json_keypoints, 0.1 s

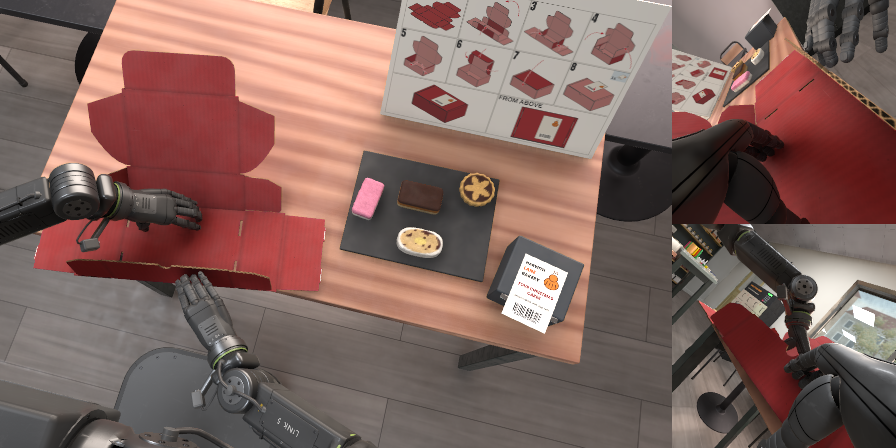R 291 -79 826, 42 43 -80, 56 58 60, 81, tips 12 -10 103, 18 89 104, 3 91 105, -9 84 103, -23 88 86. L 422 18 813, 2 -2 -100, -29 96 -2, 81, tips 12 8 103, 18 -89 104, 1 -91 105, -11 -90 102, -24 -88 86. Base. Camera 194 -362 1812, 29 8 -95, 23 -97 -1
{"right": {"points": [240.7, -129.7, 922.2, 262.6, -107.5, 795.8, 318.9, -49.7, 855.8], "thumb": [12.3, -10.4, 103.2], "index": [17.7, 89.1, 104.2], "middle": [3.4, 90.6, 105.0], "ring": [-8.5, 84.0, 103.1], "little": [-23.2, 88.1, 85.6]}, "left": {"points": [419.5, 19.9, 932.8, 406.8, 65.8, 811.7, 436.3, -30.3, 814.0], "thumb": [12.3, 8.4, 103.3], "index": [17.7, -89.1, 104.2], "middle": [1.2, -90.8, 104.9], "ring": [-10.5, -90.1, 102.1], "little": [-23.6, -87.9, 85.7]}, "base": [0.0, 0.0, 0.000]}

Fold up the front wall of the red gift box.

{"right": {"points": [279.1, -109.4, 924.6, 287.9, -101.9, 795.0, 354.3, -42.7, 841.9], "thumb": [12.5, -10.4, 103.2], "index": [17.8, 89.0, 104.3], "middle": [3.4, 89.6, 105.0], "ring": [-11.5, 93.0, 101.1], "little": [-24.2, 89.1, 84.6]}, "left": {"points": [418.9, 19.5, 924.6, 405.9, 63.0, 804.6, 432.1, -23.9, 804.6], "thumb": [14.1, 6.2, 103.1], "middle": [4.4, -81.5, 107.0]}, "base": [0.0, 0.1, 0.000]}
